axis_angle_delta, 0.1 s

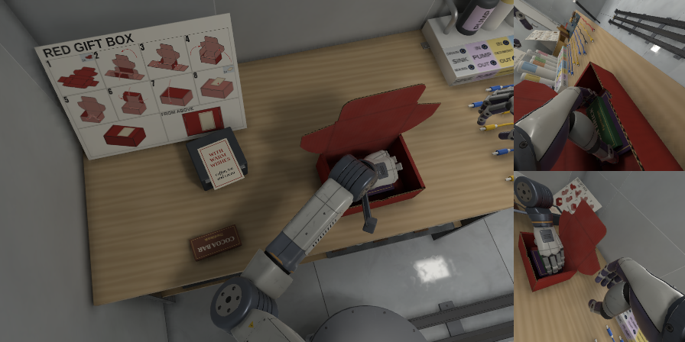R 503 -222 228, 15 12 -98, 78 60 19, 36, tips 15 21 124, 21 72 125, 3 73 125, -12 73 122, -27 75 109. L 511 -7 37, 30 1 -95, -3 100 0, 96, tips 14 16 121, 21 -109 122, 4 -107 125, -12 -103 122, -28 -101 104. Base. Camera 251 338 921, 36 -9 -93, -23 -97 0

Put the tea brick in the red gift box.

right position: 0.0 0.0 0.0; gripper: 3.6; thumb: 0.0 0.0 0.0; index: 0.0 0.0 0.0; middle: 0.0 0.0 0.0; ring: 0.0 0.0 0.0; little: 0.0 0.0 0.0
left position: 0.0 0.1 -0.1; rotation: 0.84 0.53 0.06 0.3; thumb: 0.0 0.3 -0.1; index: 0.0 -0.5 -0.3; middle: 0.0 -0.6 -0.3; ring: 0.0 -0.6 -0.1; little: 0.0 -0.4 -0.2
base: 0.0 0.0 0.0
